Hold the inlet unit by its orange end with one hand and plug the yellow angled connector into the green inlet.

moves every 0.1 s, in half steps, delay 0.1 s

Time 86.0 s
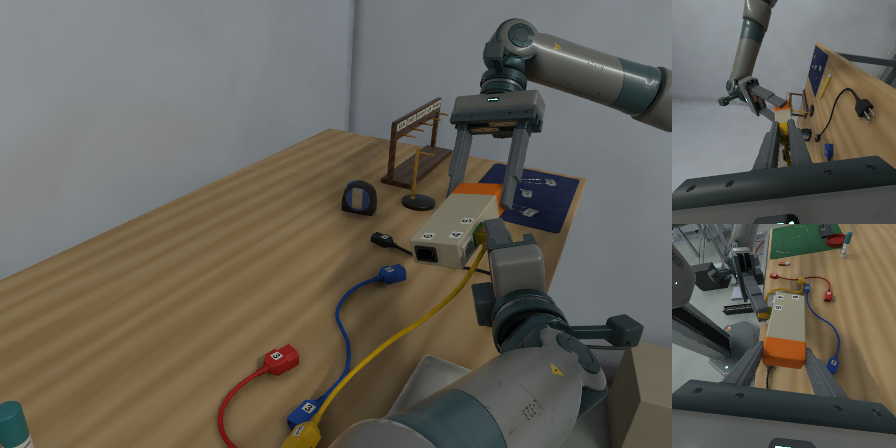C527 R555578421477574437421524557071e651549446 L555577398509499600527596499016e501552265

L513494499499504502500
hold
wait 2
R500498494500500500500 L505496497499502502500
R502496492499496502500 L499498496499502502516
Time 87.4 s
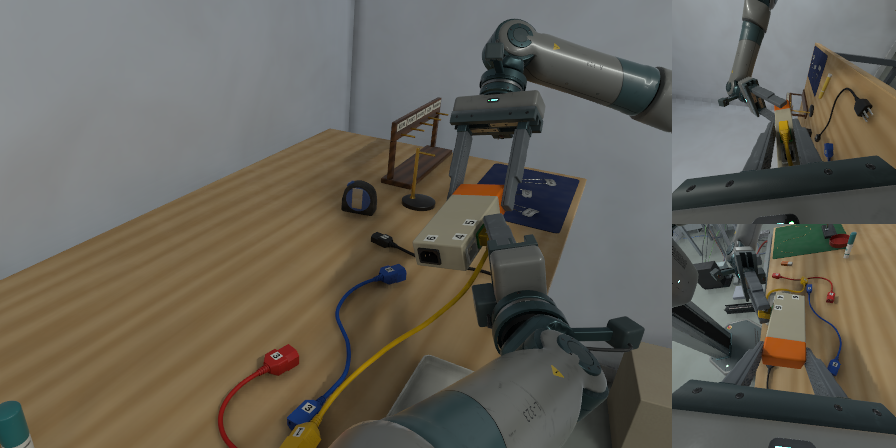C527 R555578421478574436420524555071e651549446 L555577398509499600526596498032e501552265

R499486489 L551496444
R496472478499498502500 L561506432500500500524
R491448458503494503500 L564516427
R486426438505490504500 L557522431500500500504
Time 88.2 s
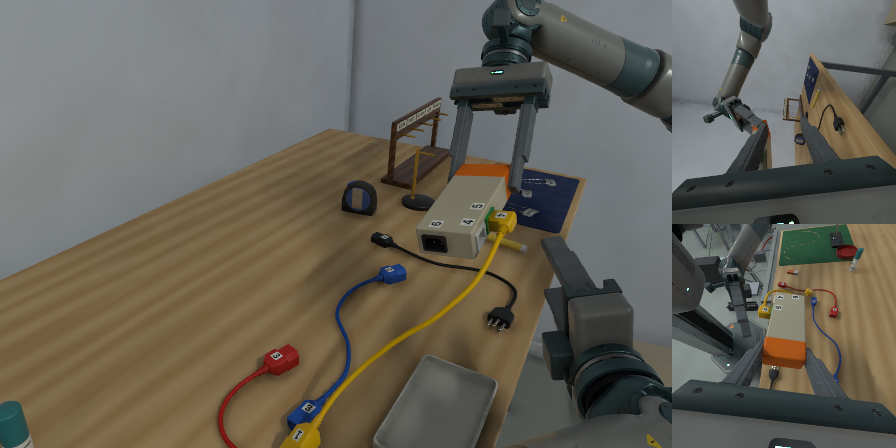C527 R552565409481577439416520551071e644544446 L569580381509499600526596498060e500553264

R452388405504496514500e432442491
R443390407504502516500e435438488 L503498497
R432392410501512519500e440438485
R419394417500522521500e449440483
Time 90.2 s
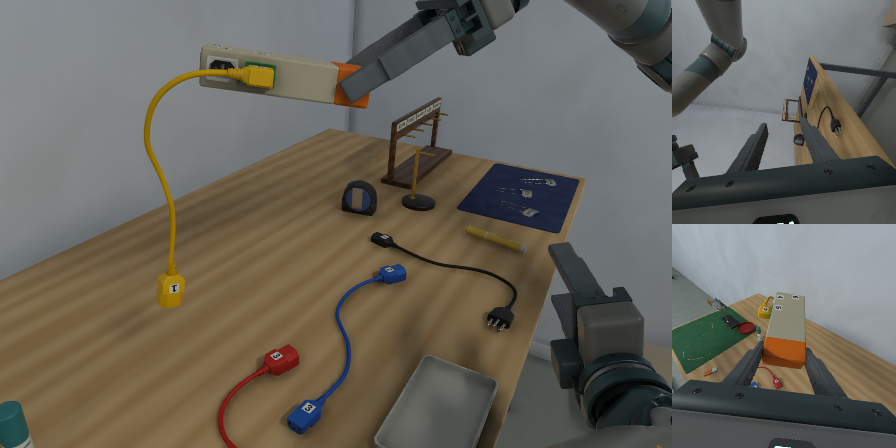C527 R501531390417553484488510599071e626524442 L570581380509499600526596498060e500554264

R466556555485548508500
R467560557486548506500
R469568558488550505500e463512498
R469574560489550503500e455510496
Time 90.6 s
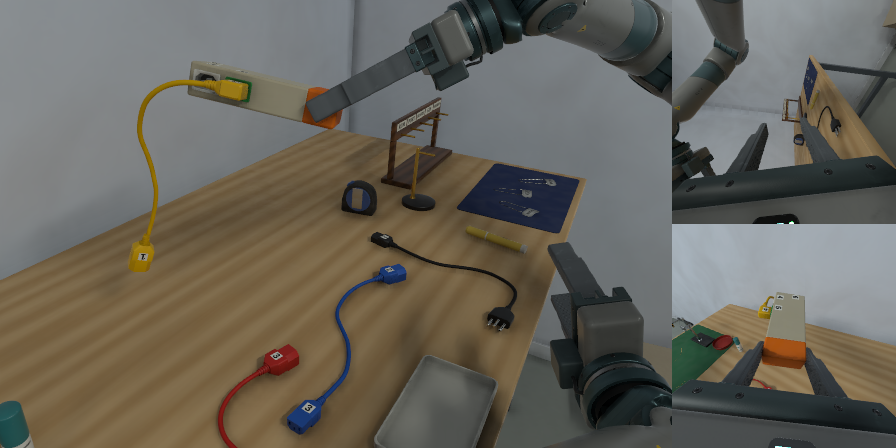C527 R495540399413550503514519597071e623526442 L570581380509499600526596498060e500554264

R469582558489550501500
R471590560490550499500
R471600558492550498500
R471608558495550495500e419522484
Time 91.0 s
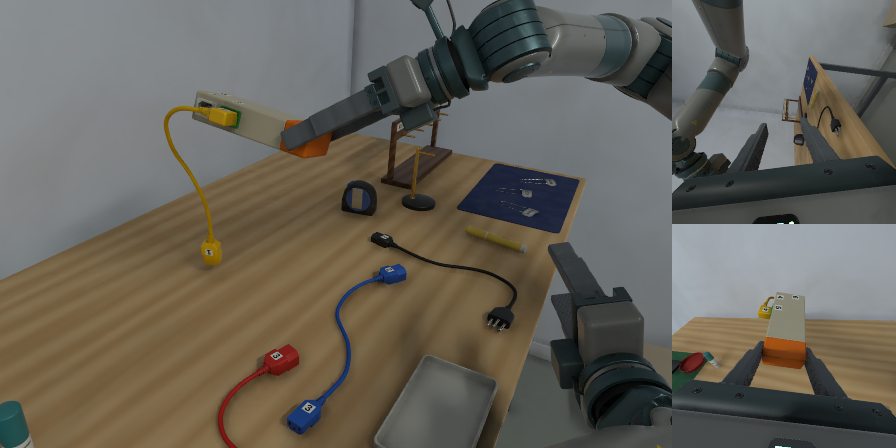C527 R490553409417551523540525588071e615527441 L570581380509499600526596498060e500554264

R470616554498548491500e409518477
R469622552499548487500
R469630545501546482500
R467634536504544478500
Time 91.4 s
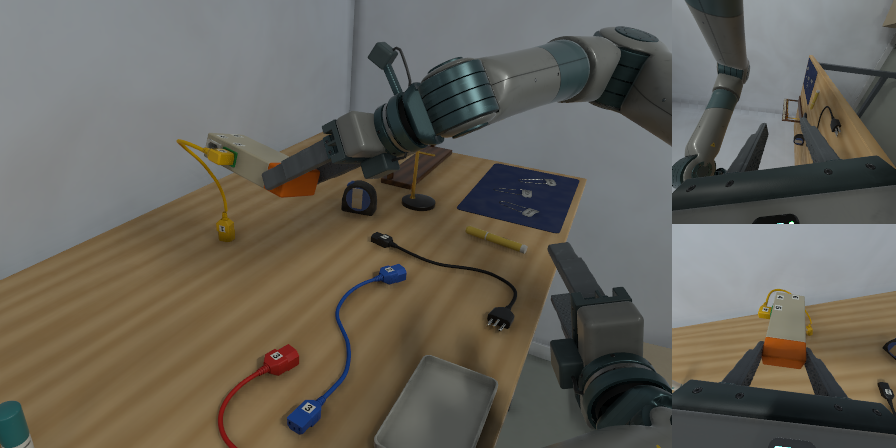C527 R486569417427555540561525575071e602530438 L570581380509499600526596498060e500554264

R465638528508540473500e371536443
R464638519512536472500e369540434
R467632514512532472500
R472622511511526474500
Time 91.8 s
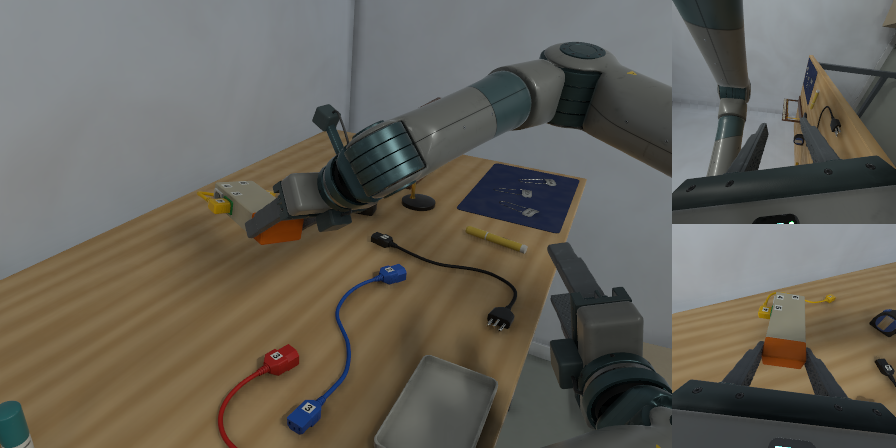C527 R479594424449563558582513556071e583535431 L570581380509499600526596498060e501554265

R481600507507518481500
R491574502
R498548499
R502528499
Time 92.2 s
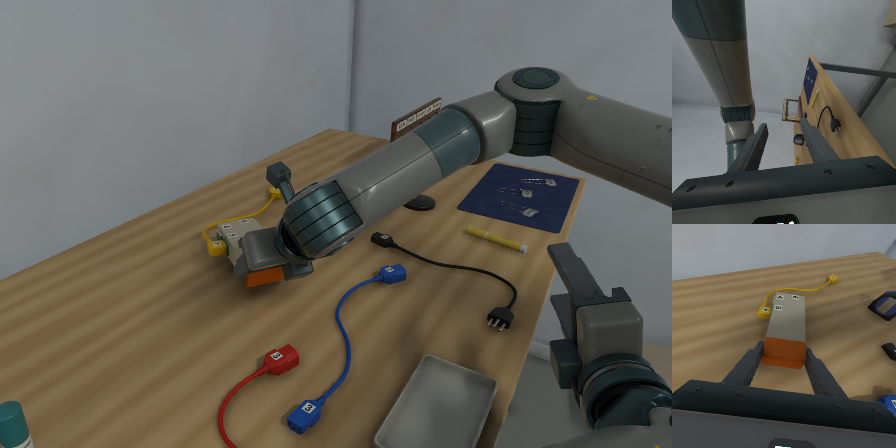C527 R475612425465566566589501546071e569543422 L570581380509499600526596498060e501554265

R502514499
R501506496504500501500
R501502496
hold
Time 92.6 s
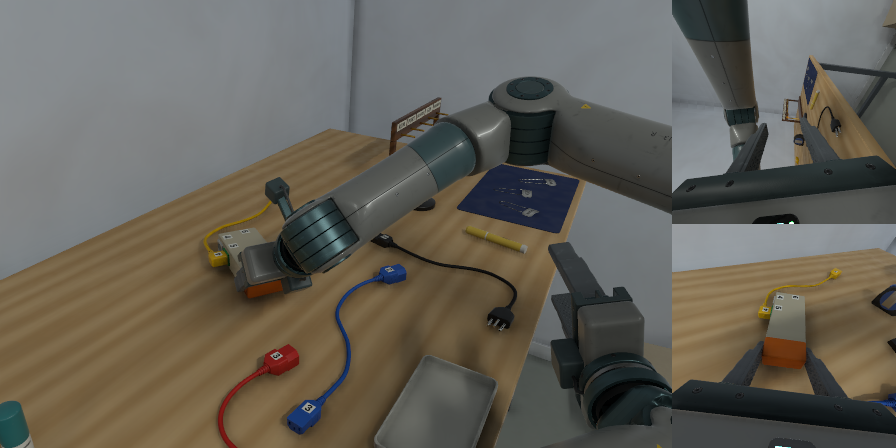C527 R475616426465566567589500546071e568546422 L570581380509499600526596498060e501554265

hold
hold
R502498499501500498517
hold
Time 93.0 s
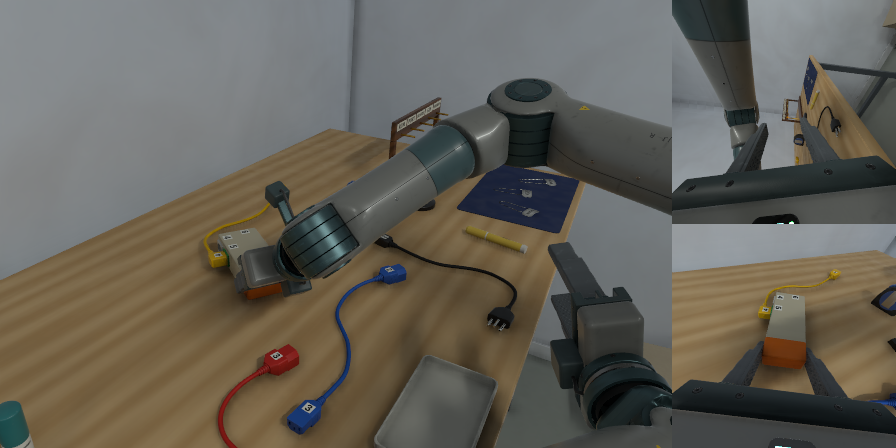C527 R475617425465565568589500546071e568546422 L570581380509499600526596498060e501554265

hold
hold
R501494496
R502488494
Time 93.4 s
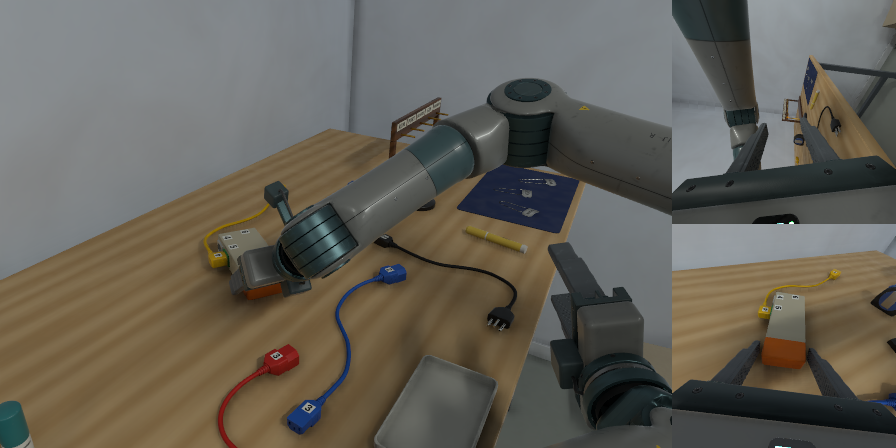C527 R475617426466565568589499546088e567546421 L570581380509499600526596498060e501554265

R505474491
R506456487e502474499
R503440476500500500508e498466493
R493428457e486460482
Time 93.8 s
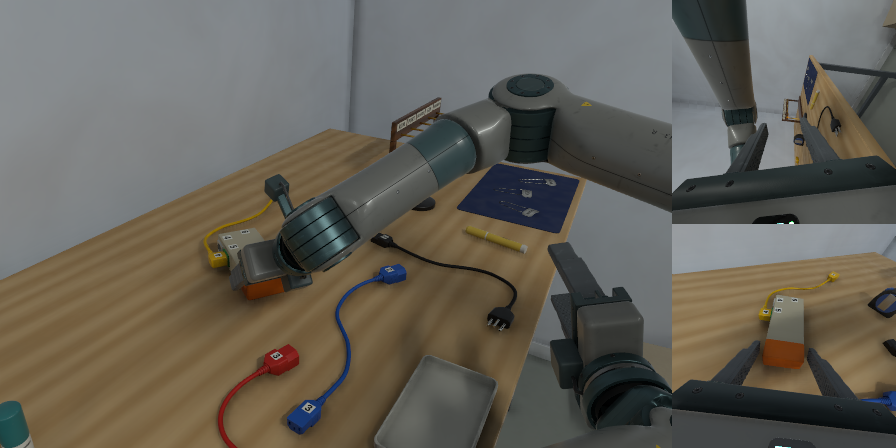C527 R475613424466565568589499546088e568545421 L570581380509499600526596498060e501554265

R480432436500500500510e470466467
R468442420e453474452
R466458420500500500504e447482446
R471470434
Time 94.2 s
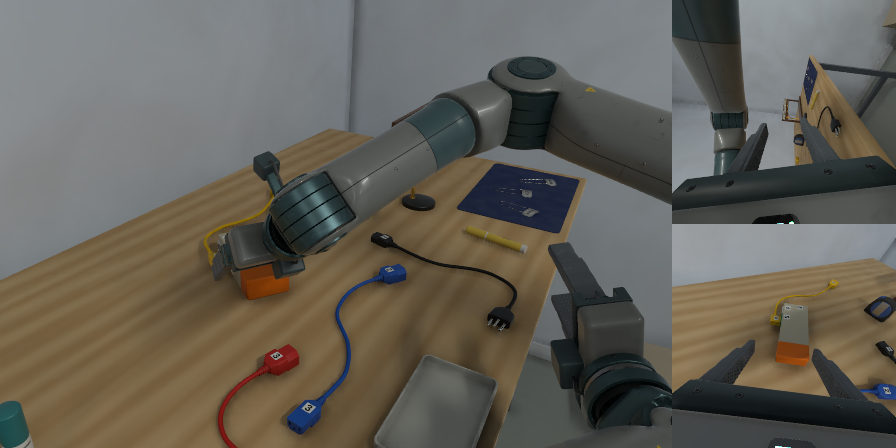C527 R473604417465565567589499546106e564539418 L570581380509499600526596498060e501554265

R481482455
R490490476
hold
hold
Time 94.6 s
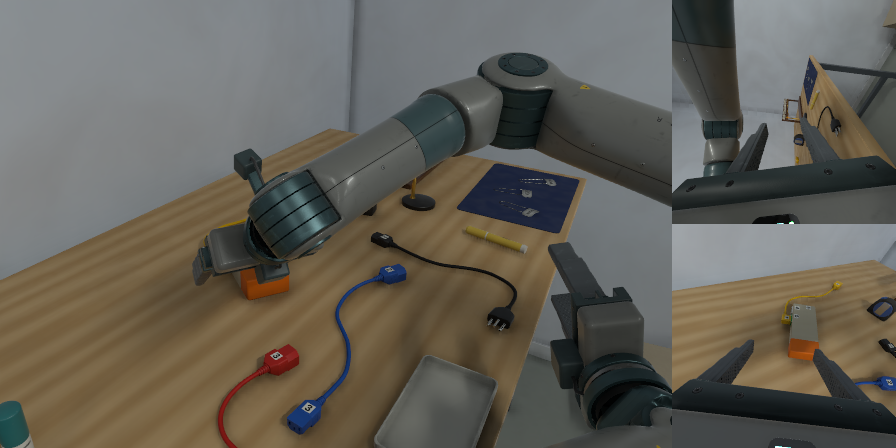C527 R469600408466565567589499546110e559537412 L570581380509499600526596498060e501554265

hold
hold
hold
hold
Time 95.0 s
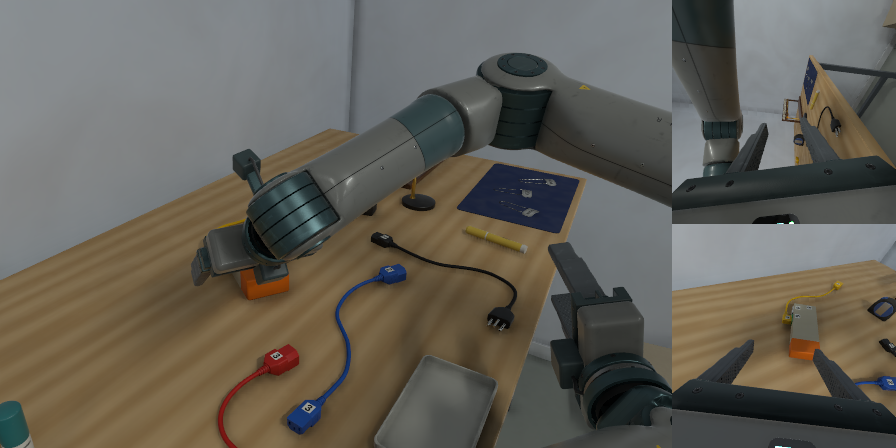C527 R469600408465565567589499546110e559537412 L570581380509499600526596498060e501554265

hold
hold
hold
hold
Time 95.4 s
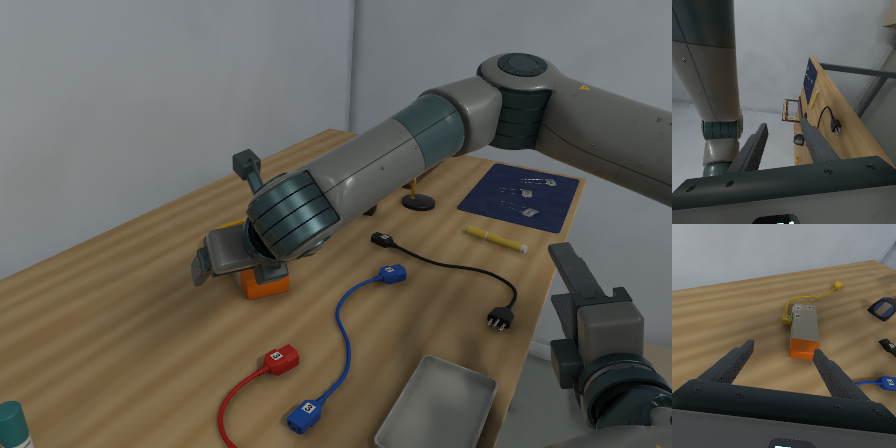C527 R469600408465565567589499546110e559537412 L570581380509499600526596498060e501554265

done
